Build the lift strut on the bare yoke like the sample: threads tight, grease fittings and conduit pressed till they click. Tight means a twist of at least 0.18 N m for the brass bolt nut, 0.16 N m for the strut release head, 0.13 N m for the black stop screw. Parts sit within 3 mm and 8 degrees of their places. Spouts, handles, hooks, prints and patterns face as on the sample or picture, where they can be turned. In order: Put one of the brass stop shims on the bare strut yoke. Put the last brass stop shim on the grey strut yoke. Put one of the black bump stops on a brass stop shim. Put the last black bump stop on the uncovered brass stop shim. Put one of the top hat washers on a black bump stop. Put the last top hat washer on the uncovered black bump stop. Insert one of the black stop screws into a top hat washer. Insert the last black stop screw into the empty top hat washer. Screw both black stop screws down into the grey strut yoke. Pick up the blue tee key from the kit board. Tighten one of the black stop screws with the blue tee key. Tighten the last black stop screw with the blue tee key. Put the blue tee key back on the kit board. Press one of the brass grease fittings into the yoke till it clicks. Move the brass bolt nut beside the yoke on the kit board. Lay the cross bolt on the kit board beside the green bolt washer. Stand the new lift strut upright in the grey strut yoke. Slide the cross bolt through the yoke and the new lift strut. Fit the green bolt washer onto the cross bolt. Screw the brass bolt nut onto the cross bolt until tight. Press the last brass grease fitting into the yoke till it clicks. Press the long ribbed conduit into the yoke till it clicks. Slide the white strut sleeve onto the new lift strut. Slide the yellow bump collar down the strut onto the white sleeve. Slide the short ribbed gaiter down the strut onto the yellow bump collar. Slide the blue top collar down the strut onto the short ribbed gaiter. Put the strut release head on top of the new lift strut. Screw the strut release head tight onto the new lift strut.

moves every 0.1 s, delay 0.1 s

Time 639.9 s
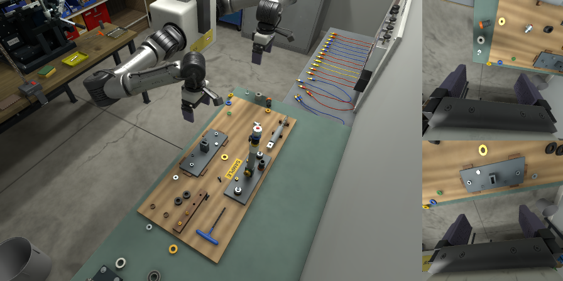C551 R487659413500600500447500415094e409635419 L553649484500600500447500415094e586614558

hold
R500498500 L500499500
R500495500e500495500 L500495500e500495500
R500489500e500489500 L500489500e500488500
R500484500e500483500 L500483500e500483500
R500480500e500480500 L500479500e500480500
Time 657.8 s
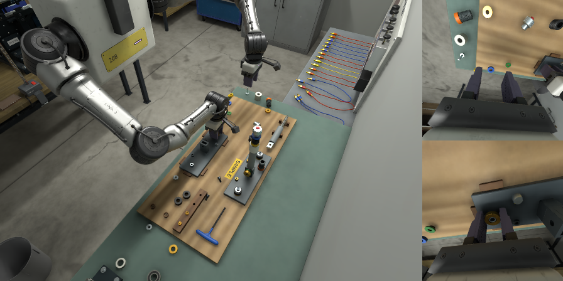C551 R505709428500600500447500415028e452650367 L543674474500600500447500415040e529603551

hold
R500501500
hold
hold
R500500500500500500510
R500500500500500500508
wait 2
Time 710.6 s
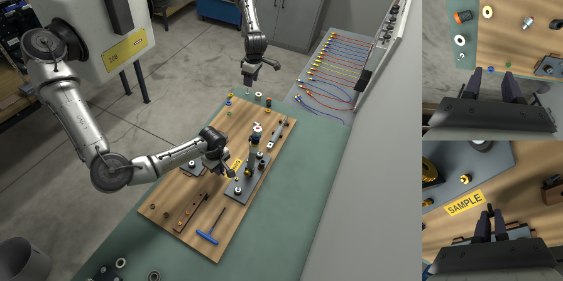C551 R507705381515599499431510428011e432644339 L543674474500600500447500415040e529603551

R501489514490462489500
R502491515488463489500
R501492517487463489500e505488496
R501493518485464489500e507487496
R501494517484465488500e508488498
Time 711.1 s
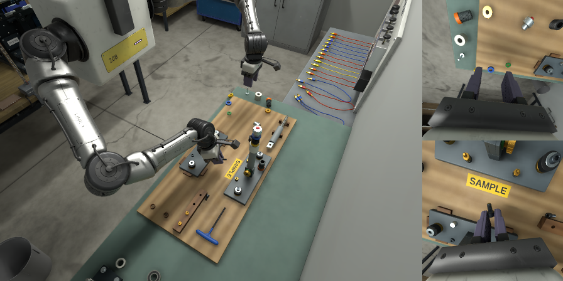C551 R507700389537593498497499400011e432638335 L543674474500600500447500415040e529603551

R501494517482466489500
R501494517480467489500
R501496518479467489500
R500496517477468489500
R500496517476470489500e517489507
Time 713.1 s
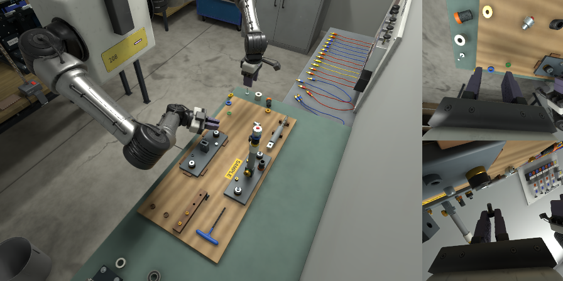C551 R508691427596527496510481598011e454639358 L543674474500600500447500415040e529603551

R500505502490497497500e497507503
R500503499495498499500e497504500
hold
R500500500500500500500
hold
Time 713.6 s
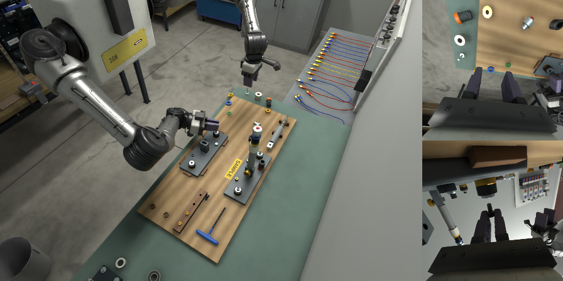C551 R507694428598521497503501600011e453643360 L543674474500600500447500415040e529603551

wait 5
R500501500
R500504500e496505500
R499506500e493509500
R499506500e493509500
R500505500e494508500
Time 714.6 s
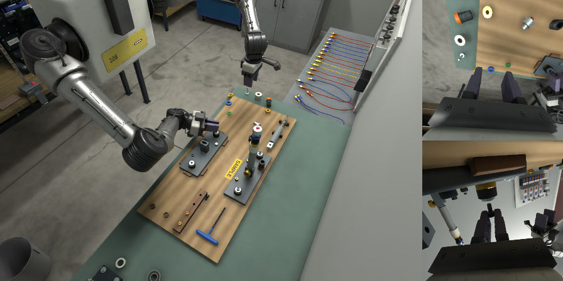C551 R507695428598521496504500600011e452645360 L543674474500600500447500415040e529603551

R500505500e495507501
R500506500
R500506500
R500505500
hold
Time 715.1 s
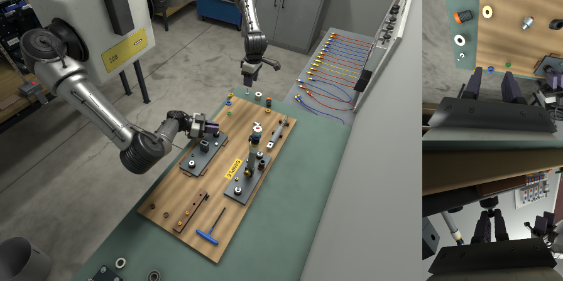C551 R507698428598521496504500600011e449648360 L543674474500600500447500415040e529603551

hold
hold
R500500499500500500510
R500500499500500500508
hold
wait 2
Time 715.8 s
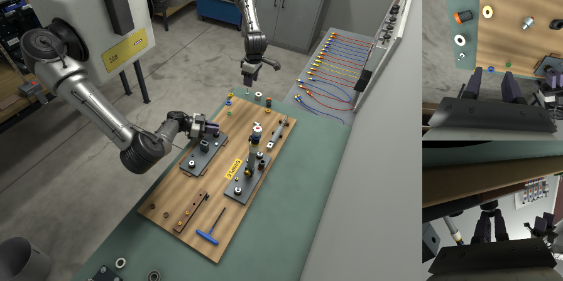C551 R507699428598521497503500600015e449649360 L543674474500600500447500415040e529603551

hold
R500499501
R500497501502501500500
R500493500504501501512
R500487498511503504500
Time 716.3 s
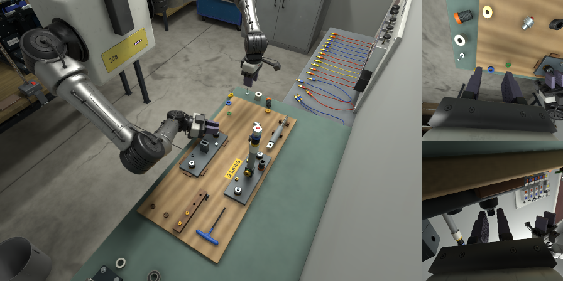C551 R507698428598522496504498600019e449649360 L543674474500600500447500415040e529603551

R500482494519505507500
R499482486528509509500
R498486479534512511500
R497492474535514512500e475497473
R497496471535516513500e474497475
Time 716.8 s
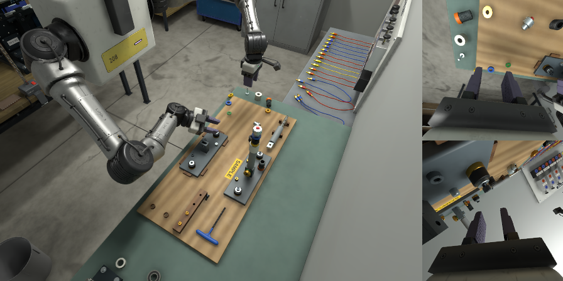C551 R507690421592539496523455587031e442647350 L543674474500600500447500415040e529603551

R498501470534518512500e473501478
R497504470533519512500
R497505471532521513500
R497505471530523513500
R497506470529525512500
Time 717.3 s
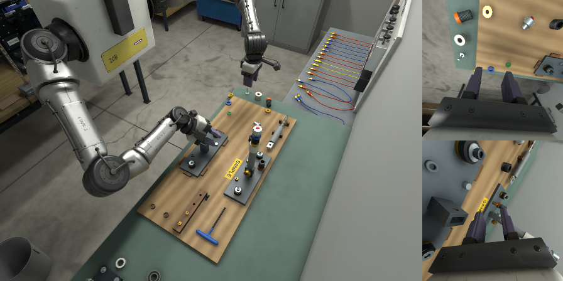C551 R505691405578562497560426531031e428647339 L543674474500600500447500415040e529603551

R497507470528526513500
R497506470526527513500
R497505471524529513500
R496506471523530513500e489500495
R496506471522531513500e491499496
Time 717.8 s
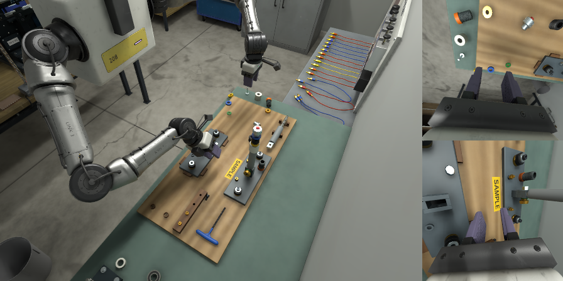C551 R504694389559581497573445460031e418649335 L543674474500600500447500415040e529603551

R496505470520532513500
R496505470518534513500
R496506471516535513500
R497505471514535513500
R497505471512535514500
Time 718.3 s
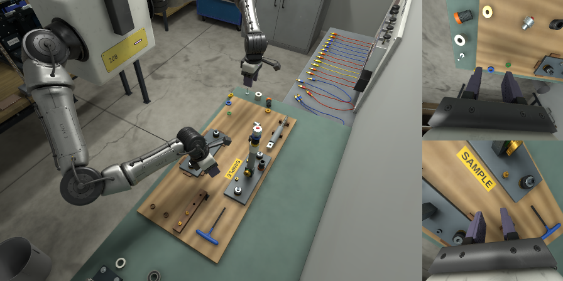C551 R501697373536593498538483409031e413650334 L543674474500600500447500415040e529603551

R496505470511536514500
R496505471509537513500
R496507472506537513500e507500503
R496511476504534513500
R497513480503529511500
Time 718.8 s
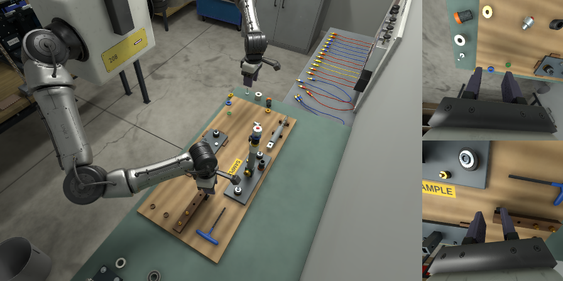C551 R499701357510599499472502404031e415651336 L543674474500600500447500415040e529603551

R498512489501520507500
R499509496500512504500
R500505499500505502500
hold
hold
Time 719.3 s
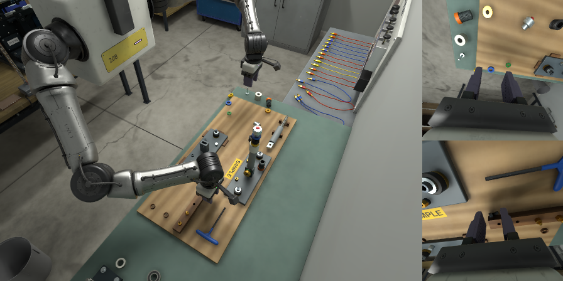C551 R499705353500600500447500415031e418653339 L543674474500600500447500415040e529603551

hold
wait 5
R500505500
R499511500
R499516501
R500516501
